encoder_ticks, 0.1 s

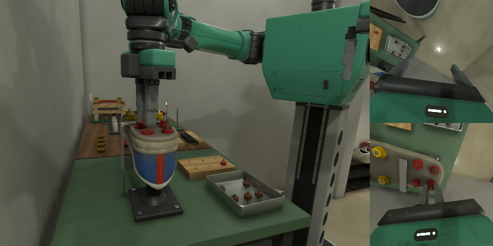R joints 94 10 -95 55 -85 87 -134, 754 -58 201, 1 1 -100, 3 100 1, 15. L joints 116 57 -103 121 107 -90 63, 474 253 295, -1 0 -100, 0 100 0, 110. Torso joints 639. Camera 1001 299 286, -68 -70 -21, -72 69 4
3113,2167,963,2671,1083,3041,523,15,3366,2691,877,3428,3261,1019,2767,110,639

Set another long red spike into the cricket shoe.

3108,2167,962,2671,1081,3036,523,0,3366,2691,877,3428,3261,1019,2767,110,639
